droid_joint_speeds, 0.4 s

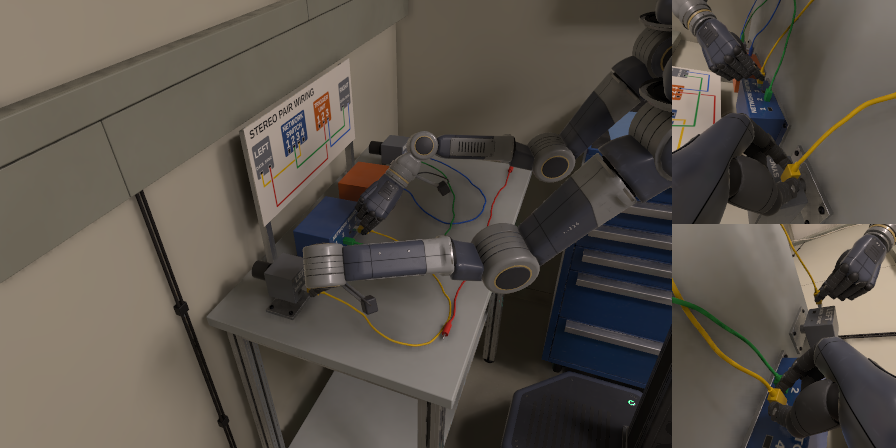R joints -19 43 -7 54 31 -55 -84, 634 91 61, 55 0 -83, 0 100 0, 3, tips 16 34 124, 17 59 126, 7 45 63, -10 43 56, -22 42 51. L joints 24 50 13 44 39 -90 -134, 636 340 73, 57 -2 -82, 3 100 -1, 3, tips 15 -34 124, 16 -59 126, 7 -46 63, -10 -43 56, -22 -42 51. Torso joints 651. Base. Camera 206 966 736, 42 -72 -56, -89 -45 -9

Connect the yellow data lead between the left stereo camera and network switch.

[-0.01, 0.08, 0.01, -0.23, 0.06, 0.09, -0.09, 1.00, 0.000, 0.003, -0.002, 0.000, 0.000, 0.000, 0.000, 0.000, 0.000, 0.000, 0.000, 0.000, 0.000, 0.000, 0.000, 0.03, 0.11, -0.01, -0.33, 0.00, 0.11, -0.13, 1.00, 0.000, 0.000, 0.000, 0.000, 0.000, 0.000, 0.000, 0.000, 0.000, 0.000, 0.000, 0.000, 0.000, 0.000, 0.000, 0.000, 0.000, 0.000, 0.000]
